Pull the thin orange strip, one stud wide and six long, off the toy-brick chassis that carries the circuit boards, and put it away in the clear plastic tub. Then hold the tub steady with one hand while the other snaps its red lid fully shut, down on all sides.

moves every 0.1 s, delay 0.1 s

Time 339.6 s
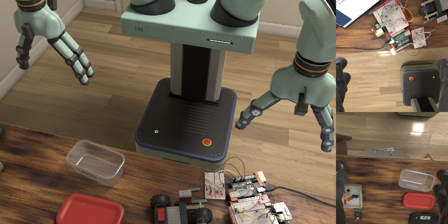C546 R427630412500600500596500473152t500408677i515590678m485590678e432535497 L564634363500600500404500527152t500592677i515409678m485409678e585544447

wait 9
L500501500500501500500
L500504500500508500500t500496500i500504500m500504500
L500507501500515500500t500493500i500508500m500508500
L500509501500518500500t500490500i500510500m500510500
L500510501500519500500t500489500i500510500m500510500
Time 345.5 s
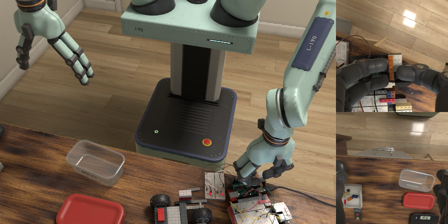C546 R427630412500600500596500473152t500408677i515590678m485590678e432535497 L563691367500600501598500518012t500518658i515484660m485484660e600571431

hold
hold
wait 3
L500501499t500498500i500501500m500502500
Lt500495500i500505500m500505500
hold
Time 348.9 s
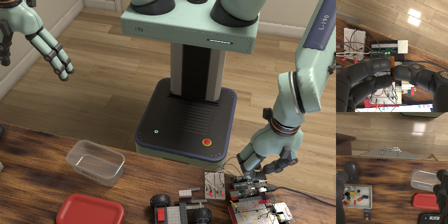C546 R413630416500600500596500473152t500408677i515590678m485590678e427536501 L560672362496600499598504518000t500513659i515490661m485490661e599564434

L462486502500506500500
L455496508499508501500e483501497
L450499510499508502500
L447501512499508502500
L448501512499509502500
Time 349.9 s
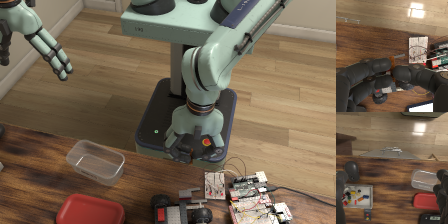C546 R412630416500600500596500473152t500408677i515590678m485590678e427536500 L512665369493600498599507492000t500513659i515490661m485490661e574565431

L448501512499508503500
L449501512499508503500e474512498
L449501512499509503500
L449501511499508503500
L449500511499508502500
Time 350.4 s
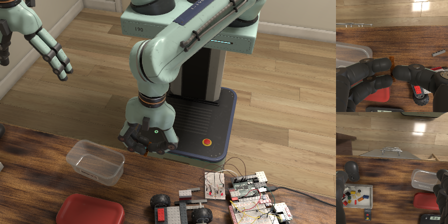C546 R412630416500600500596500473152t500408677i515590678m485590678e427536500 L484665375489599498596510476000t500513659i515490661m485490661e558571431

L449501512498509502500
L449501512498509503500
L449501512499508503500
L452500511499507503500
L469501507499505502500
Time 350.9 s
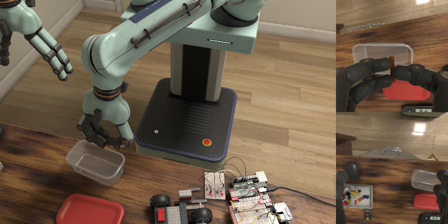C546 R412630416500600500596500473152t500408677i515590678m485590678e427536500 L454666382484599498590514460000t500513659i515490661m485490661e534581435

hold
hold
hold
hold
hold
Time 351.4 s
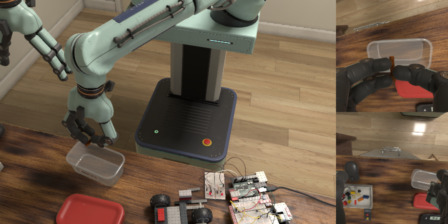C546 R412630416500600500596500473152t500408677i515590678m485590678e427536500 L449666383483598498589515457000t500513659i515490661m485490661e532582436

L496518498500499500500
L493536496
L492544496
L495539497
L498536499
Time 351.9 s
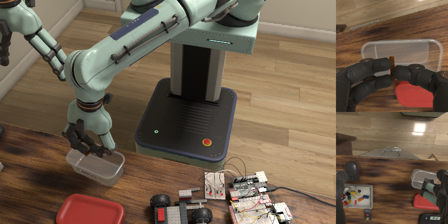C546 R412630416500600500596500473152t500408677i515590678m485590678e427536500 L446680381483599498589515457000t500513659i515490661m485490661e527594435

L500533499
L501525499e502516496
L502516499t500490494i500509495m500509495
L502508499t500496498i500503498m500503498
L501503500t500501500i500499500m500499500
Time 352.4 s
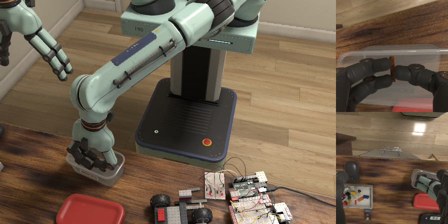C546 R412630416500600500596500473152t500408677i515590678m485590678e427536500 L447693381483598498589515458000t500513659i515490661m485490661e527601434

hold
Lt500501500i500498500m500498500
Lt500503500i500497500m500497500
Lt500502500
hold
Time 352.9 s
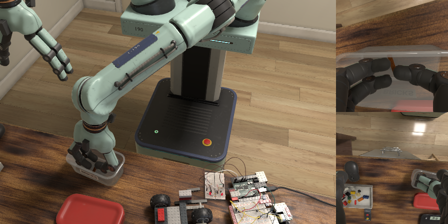C546 R412630416500600500596500473152t500408677i515590678m485590678e427536500 L447694381483598498589515457004t500515659i515488661m485488661e527601434

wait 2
Rt500498499i500502499m500502499
Rt500491495i500509495m500509495
Rt500482488i500519489m500519489
Rt500477483i500523486m500523486
Rt500480484i500521486m500521486
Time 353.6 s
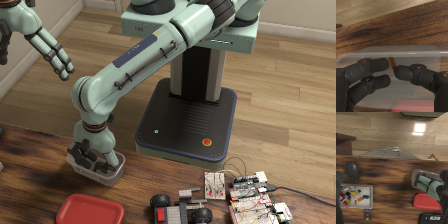C546 R412630416500600500596500473152t500400672i515598674m485598674e427536500 L447694381483598498589515457006t500515659i515487661m485487661e527601434

hold
Rt500495495
hold
hold
L499486501
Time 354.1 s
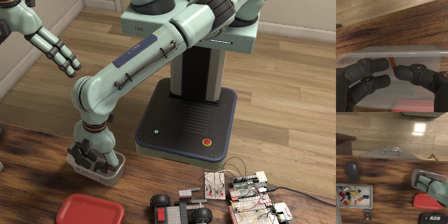C546 R412630416500600500596500473152t500381656i515618660m485618660e427536500 L447694381483598498589515457006t500515659i515487661m485487661e527601434

L498472501500499500500i500499500m500499500
L499461501500497501500t500504500i500495500m500495500
L503461501501495502500t500508500i500492500m500492500
L509470499503490504500t500511500i500489499m500489499
L514482499505485506500t500511500i500488499m500489499
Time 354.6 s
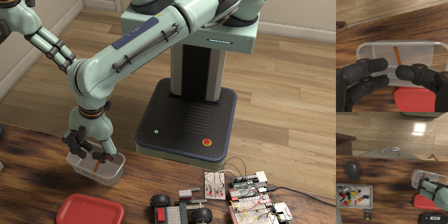C546 R412630416500600500596500473152t500381656i515619660m485619660e427536500 L447678381481598497591517463017t500520659i515481661m485481661e532589434

L515488499505483508500t500511500i500488500m500488500
L514489500505483508500t500511502i500488502m500488502
L514490501505483508500t500512507i500488507m500488507
L514492500505483508500t500512512i500490511m500489511
L515493500506483508500t500512515i500488515m500488515e532491493
